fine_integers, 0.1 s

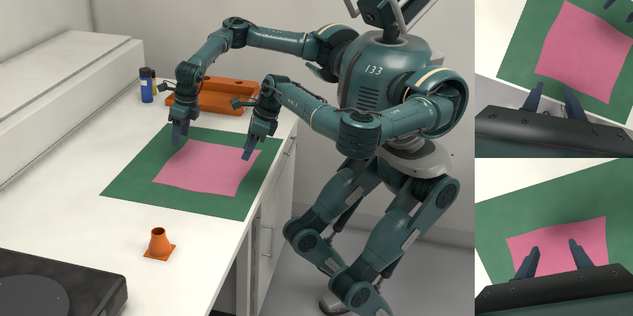R 554 -257 88, 13 -13 -98, -70 -72 0, 57. L 438 -40 120, 28 -22 -94, -54 -84 4, 42. Base. Camera 1016 1086 824, -38 -78 -50, -90 44 1
55417,-25725,8829,28334,-11503,2561,5725,43766,-4035,11980,28475,-8290,5004,4176,0,0,0

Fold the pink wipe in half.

55405,-25747,8851,28344,-11509,2546,4919,43330,-9466,10546,27529,-9822,6003,4176,-1,13,-1
